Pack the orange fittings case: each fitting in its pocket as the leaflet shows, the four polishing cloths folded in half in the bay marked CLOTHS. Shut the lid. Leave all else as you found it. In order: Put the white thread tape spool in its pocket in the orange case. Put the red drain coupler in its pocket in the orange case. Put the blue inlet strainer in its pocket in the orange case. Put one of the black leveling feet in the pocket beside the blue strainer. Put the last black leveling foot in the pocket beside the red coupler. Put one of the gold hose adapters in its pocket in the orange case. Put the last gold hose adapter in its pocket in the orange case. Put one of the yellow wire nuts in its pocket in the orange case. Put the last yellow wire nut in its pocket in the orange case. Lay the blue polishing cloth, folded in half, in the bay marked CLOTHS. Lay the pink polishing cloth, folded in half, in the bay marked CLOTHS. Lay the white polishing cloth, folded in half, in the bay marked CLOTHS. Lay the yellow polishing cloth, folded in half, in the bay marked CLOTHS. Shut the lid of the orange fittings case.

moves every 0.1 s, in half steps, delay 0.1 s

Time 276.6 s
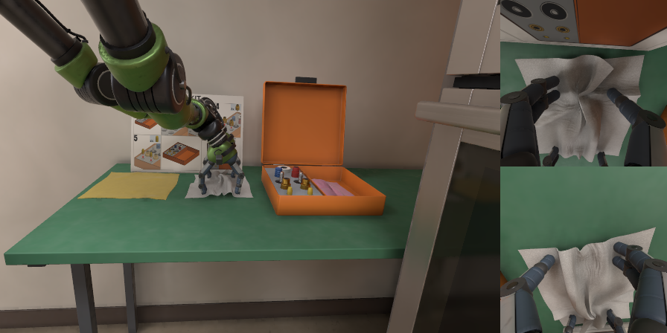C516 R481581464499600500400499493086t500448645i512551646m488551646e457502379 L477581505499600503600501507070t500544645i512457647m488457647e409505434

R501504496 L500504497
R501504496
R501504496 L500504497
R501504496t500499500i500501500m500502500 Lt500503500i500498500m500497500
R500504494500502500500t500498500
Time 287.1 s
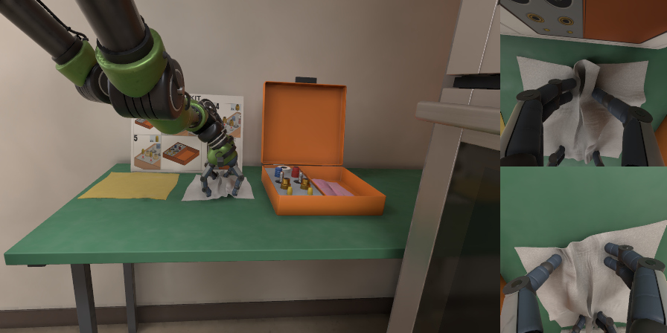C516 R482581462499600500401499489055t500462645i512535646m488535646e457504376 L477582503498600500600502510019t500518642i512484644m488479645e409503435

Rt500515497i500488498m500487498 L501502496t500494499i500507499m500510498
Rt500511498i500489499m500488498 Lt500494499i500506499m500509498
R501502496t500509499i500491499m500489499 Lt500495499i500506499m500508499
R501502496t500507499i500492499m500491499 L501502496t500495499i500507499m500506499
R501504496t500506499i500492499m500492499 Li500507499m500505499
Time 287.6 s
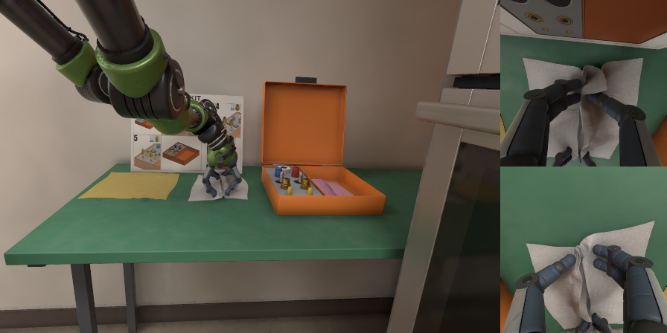C516 R481582462499600499401499489019t500483641i512520644m488519644e457504376 L477582503498600500600502510004t500511641i512489644m488491643e409503435

Rt500506499i500493499m500492499 Lt500495499i500507499
Rt500505499i500494499m500492499 Li500508498m500505499
Rt500504500i500495500 Lt500494498
Rt500504500i500495500m500493499 Li500508498m500505499
R503504497t500504500i500495500m500493499 Lt500493498
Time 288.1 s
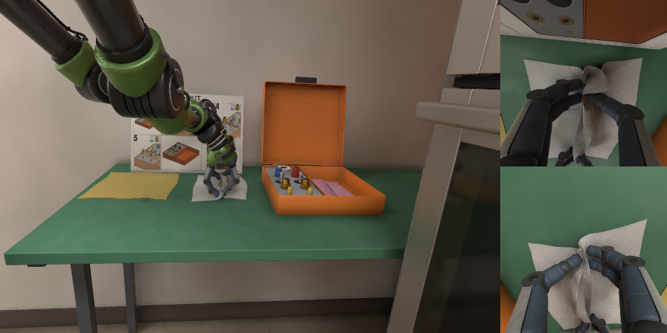C516 R481582462499600500401499489005t500490641i512512644m488512644e457504376 L477582503498600501599502510002t500511642i512491644m488493644e409503435

Rt500504499i500494499m500494499 Li500509498
R503504497t500505499i500493499m500494499 Lm500505498
Ri500492498 Lt500493497m500506498
Rt500505498m500494498 Lt500492497i500510497
R504504495t500506498i500492498m500493498
hold
Lm500506498
R503504497t500506498 L501504496
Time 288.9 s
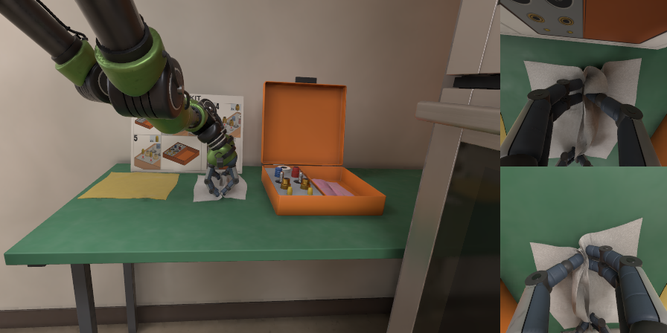C516 R481582462499600500401499489001t500492642i512511645m488509645e457504376 L477582503498600501599502510001t500511643i512491645m488493644e410503435

Ri500491497m500493497
Rm500492497
R504504495t500507497 Li500510497
hold
hold
Lm500507498
hold
Lt500491496
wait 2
R503494497 L501494496
R503482497 L501482496
R503470497 L501468496
R501458496 L500458497i500509497m500507497
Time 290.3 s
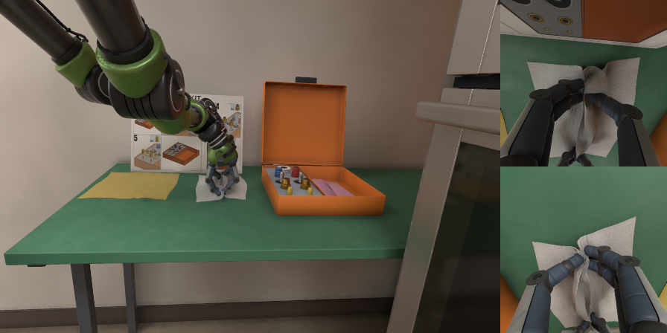C516 R482580462499600499401499489000t500492642i512509644m488508645e457505375 L477580503498600500600502510000t500511643i512493645m488494645e409505434

R497452495 L498452496t500490496
R498448496 L497448497
R498446496 L500444497i500509496
R500444497 L500444497
R502442494 L502442494
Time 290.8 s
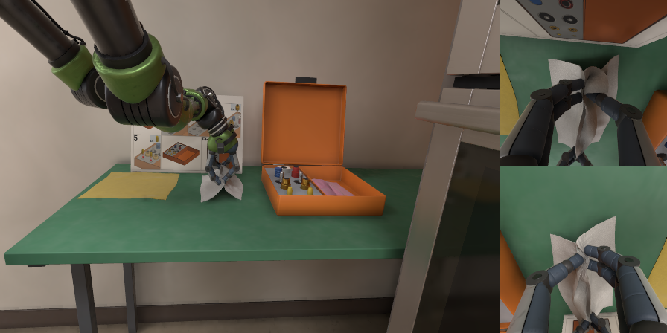C516 R481569461499600500401499489000t500492642i512509644m488508645e457507373 L477569503498600500600502510000t500511643i512493645m488494645e408506433

R505440491 L503440490
R510436485 L507436485
R514436481 L513434479
R517436475 L517434475501498498500
R519440472500498500500 L519438472
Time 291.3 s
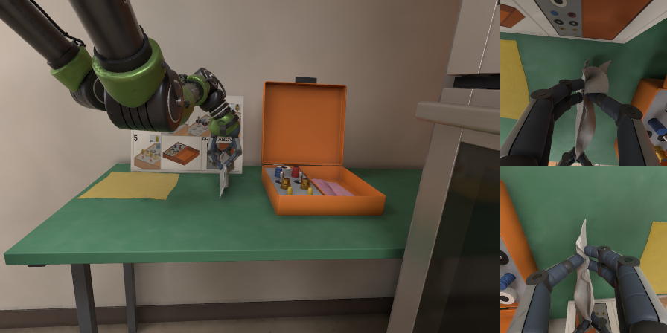C516 R483557459499600500401499489000t500492642i512509644m488508645e458509371 L479557501498600501599501510000t500511643i512493645m488494645e408507431

R522442469 L519442469
R525446468 L519446469502498501500
R524450466 L520450467
R524454466498498499500 L523454464
R526456464 L524456463501498498500
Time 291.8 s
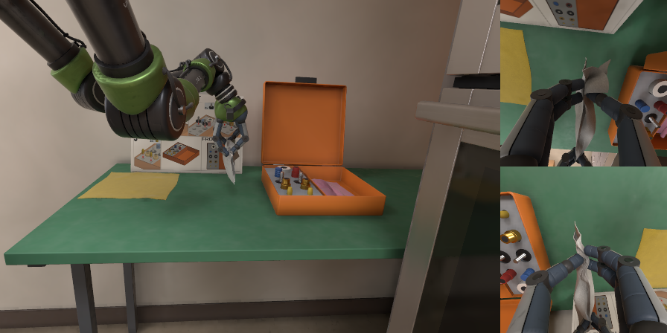C516 R489544452500600500401500488000t500492642i512509644m488508645e460512368 L483545494498600502599501511000t500511643i512493645m488494645e410508428

R528460461 L525458461
R530464460500498500500 L525462458501498498500
R530466460 L525466458
R531470458 L527470457500498500500
R529472457500498500500 L527472460
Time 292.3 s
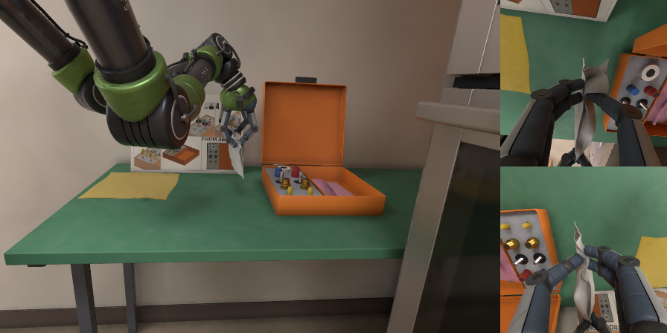C516 R494538445500600500401500487000t500492642i512509644m488508645e462514364 L488538487499600502599501512000t500511643i512493645m488494645e413509425

R527476460 L525476461501496498500
R527478463 L524478463
R524484466498498499500 L522482466
R520488470 L519484469
R513490479 L513490479
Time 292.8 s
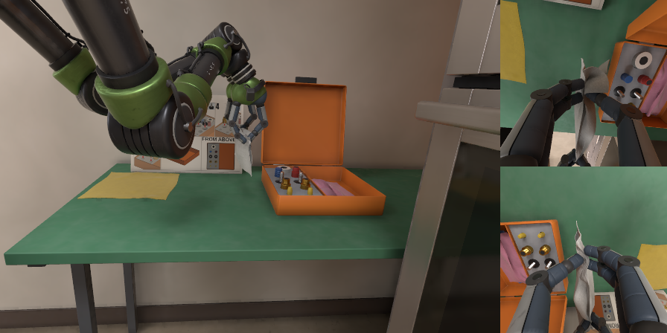C516 R500534437500600500401500485000t500492642i512509644m488508645e464517360 L494534479500600503599500514000t500511643i512493645m488494645e415509422

hold
L501498496
R500500497
hold
hold
hold
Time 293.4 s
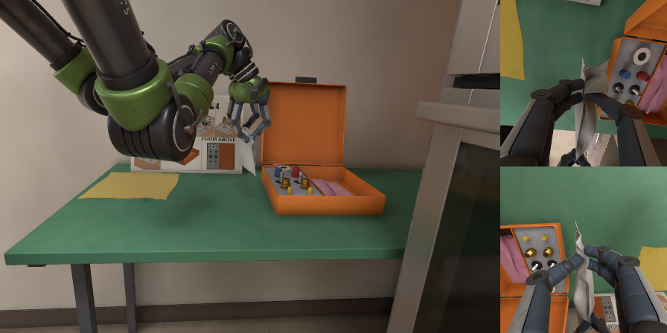C516 R501533436500600499401500485000t500492642i512509644m488508645e464517359 L495533478500600503599500514000t500511643i512493645m488494645e416509422

hold
R498500499
hold
L498500499
R498498499
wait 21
B503499500
B509495499
B518489498
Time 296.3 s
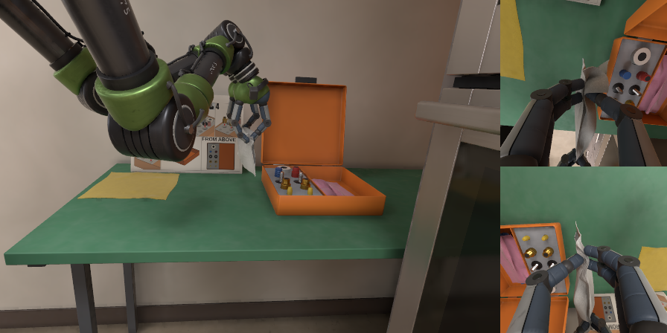C516 R501533437500600499401500485000t500492642i512509644m488508645e466517360 L495533478500600503599500514000t500511643i512493645m488494645e417509422

L503500500502498501500 B528483497
R508502499502500501500 B536479496
B543475496
B548472495
B552469495
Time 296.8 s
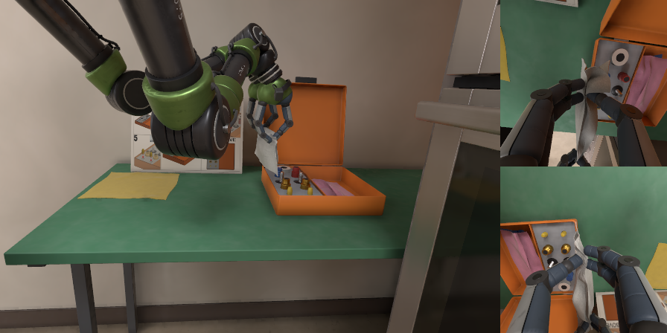C516 R522534442500600500401500486000t500492642i512509644m488508645e487517366 L515534484499600503599500514000t500511643i512493645m488494645e439509429

L498498496 B553469494
B553469495
B550470495
B546472495
B541476495
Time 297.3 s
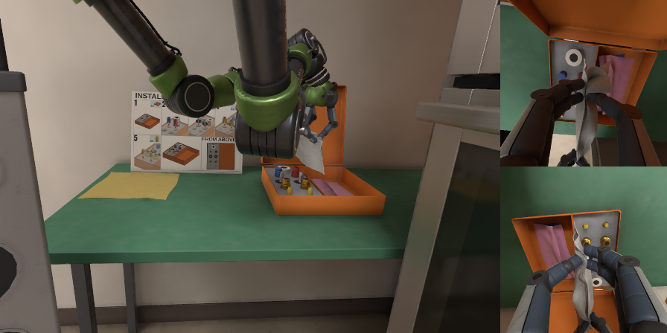C516 R553534449500600500401500488000t500492642i512509644m488508645e516517374 L548534491499600503599500512000t500511643i512493645m488494645e469509437

B534481496
B526485498
B517490499
hold
hold
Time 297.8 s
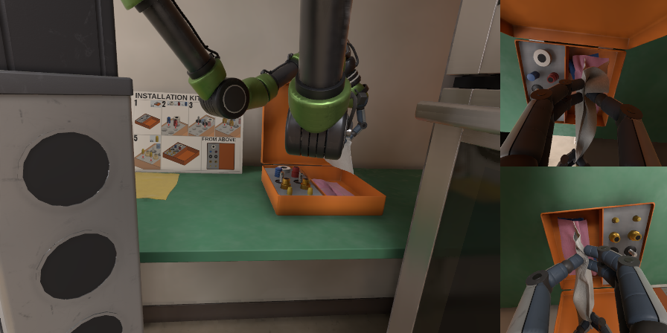C516 R570534453500600500401500489000t500492642i512509644m488508645e529517377 L565534495499600503599500511000t500511643i512493645m488494645e483509441

hold
hold
L502500501
hold
hold
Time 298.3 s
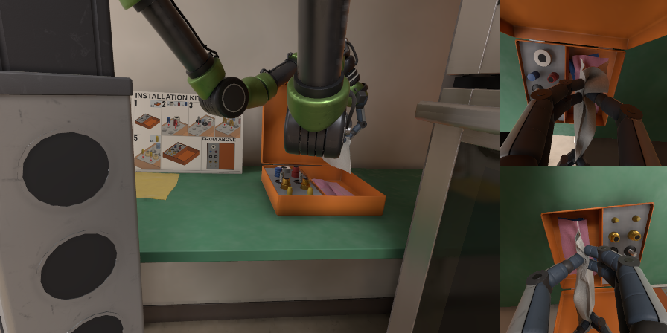C516 R569533453500600500401500489000t500492642i512509644m488508645e529517377 L564533495500600503599500511000t500511643i512493645m488494645e483509441

hold
hold
hold
hold
hold
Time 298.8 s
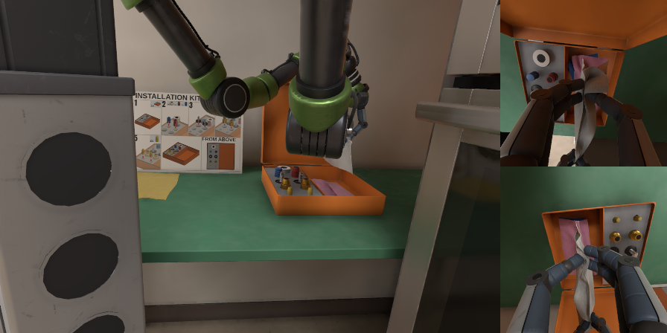C516 R569533453500600500401500489000t500492642i512509644m488508645e529517377 L564533495500600503599500511000t500511643i512493645m488494645e483509441

hold
hold
hold
hold
hold
hold
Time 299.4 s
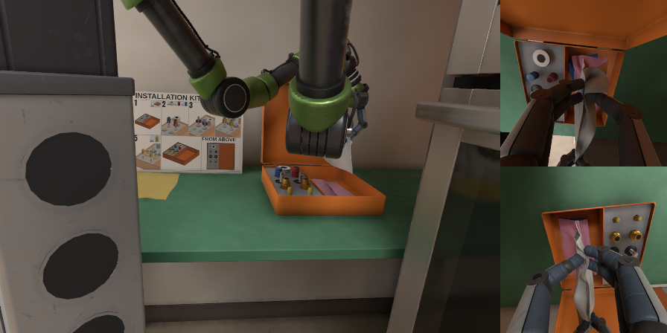C516 R569533453500600500401500489000t500492642i512509644m488508645e529517377 L564533495500600503599500511000t500511643i512493645m488494645e483509441

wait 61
R495504496 L495504496500500503500
R492510494500500503500 L492510494
R486516492501500506500 L488516493501500506500
R486520492499500507500 L486518492501500506500
R485522490499500507500 L483520492501500506500
R485524493499500507500 L483524492499500507500
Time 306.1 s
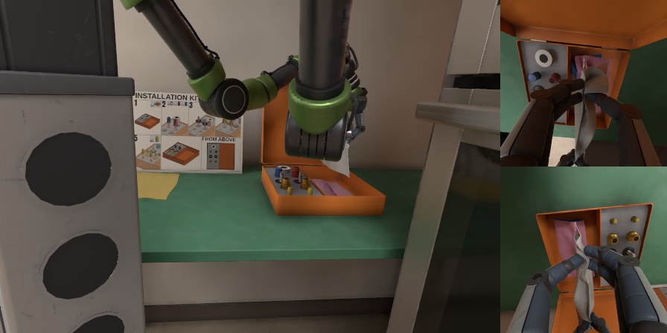C516 R567537452497600500401497489000t500492642i512509644m488508645e529518375 L562537494496600504599503511000t500511643i512493645m488494645e482510440

R483526492499500507500 L483526492501500508500
R483526492499500507500 L486526492501500508500
R483530492499500507500 L486528492501500508500
R483530492498500509500 L486530492501500508500
R486532492500500510500 L485532493501500508500
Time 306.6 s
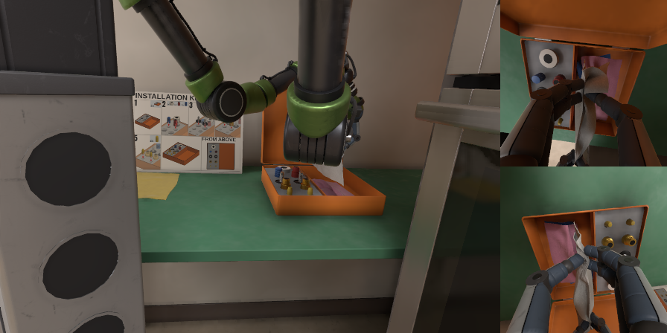C516 R563543451491600499401491489000t500492642i512509644m488508645e528520373 L559543493490599504599509511000t500511643i512493645m488494645e481512439

R488532493500500510500 L488534493499500507500
R489536494501500508500 L489536494499500507500
R491538495499500507500 L491538495499500507500
R491542495498500509500 L491542495500500510500
R492542497500502510500 L491544498500500510500
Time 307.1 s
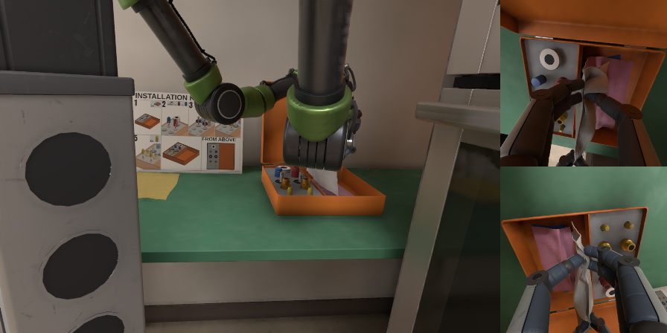C516 R561551450485599498402485489000t500492642i512509644m488508645e528521371 L557551492484599503598515511000t500511643i512493645m488494645e480512438

R492544497500502510500 L494546498500500510500
R492544497500500510500 L494546498501500508500
R494542498 L494544498499500507500
R496540499501500506500 L494540498501500506500m500508497
R501534498 L501532498
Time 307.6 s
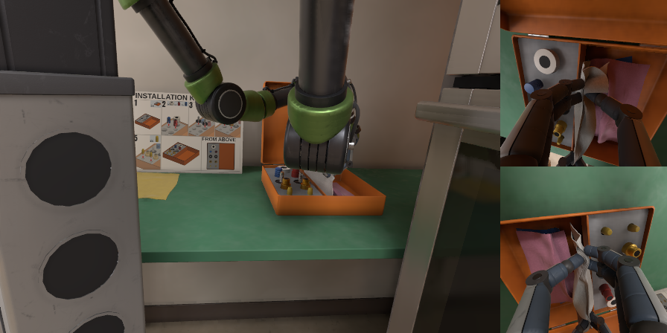C516 R560560450479598498403479490000t500492642i512509644m488508645e528522369 L556561492478597503597522511000t500511643i512493645m488493645e481512437

R506528499 L508528499
R520520501501500498500 L521522499500500497500
R532516502501500496500 L532518502
R542514502499500494500 L540514504501500493500
R544516502501500493500 L543514504501500493500
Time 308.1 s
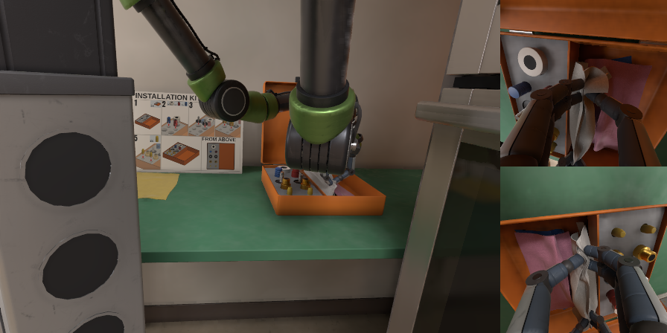C516 R565566450480598498403480490000t500492642i512509644m488508645e530521369 L561566493479598503597520511000t500511643i512493645m488494645e484509439

R542516502502500491500 L540514501502500491500
R536516503502500488500 L536514500502500488500
R532516502503500487500 L530514501503500487500
R530516501501500486500 L529514502502500484500
R527516501503500487500 L526516503501500486500
